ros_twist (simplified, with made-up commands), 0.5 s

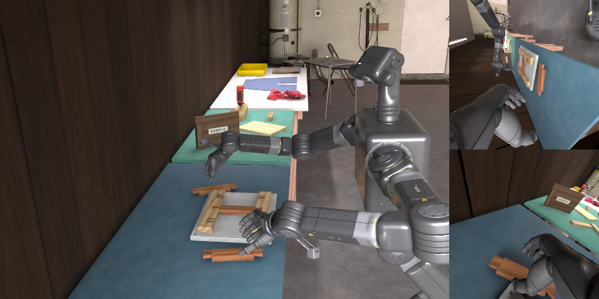R 641 -404 79, 29 11 -95, 35 -94 0, 56, tips 15 12 125, 21 83 125, 4 83 125, -12 83 121, -28 86 109. L 403 313 192, 74 -8 -67, 11 99 0, 62, tips 15 -8 125, 21 -85 125, 4 -86 126, -12 -85 122, -28 -87 109. Base. Camera 276 1369 842, 15 -93 -34, -99 -15 -4

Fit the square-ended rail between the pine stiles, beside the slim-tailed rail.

right_twist: {linear: {x: 0.025, y: 0.010, z: -0.064}, angular: {x: 0.00, y: 0.00, z: 0.00}}
right_gripper: {position: 0.056}
right_thumb: {thumb_x: 0.000, thumb_y: 0.000, thumb_z: 0.000}
right_index: {index_x: 0.000, index_y: 0.000, index_z: 0.000}
right_middle: {middle_x: 0.000, middle_y: 0.000, middle_z: 0.000}
right_ring: {ring_x: 0.000, ring_y: 0.000, ring_z: 0.000}
right_little: {little_x: 0.000, little_y: 0.000, little_z: 0.000}
left_twist: {linear: {x: 0.000, y: 0.000, z: 0.000}, angular: {x: 0.00, y: 0.00, z: 0.00}}
left_gripper: {position: 0.062}
left_thumb: {thumb_x: 0.000, thumb_y: 0.000, thumb_z: 0.000}
left_index: {index_x: 0.000, index_y: 0.000, index_z: 0.000}
left_middle: {middle_x: 0.000, middle_y: 0.000, middle_z: 0.000}
left_ring: {ring_x: 0.000, ring_y: 0.000, ring_z: 0.000}
left_little: {little_x: 0.000, little_y: 0.000, little_z: 0.000}
cmd_vel: {linear: {x: 0.000, y: 0.000}, angular: {z: 0.000}}
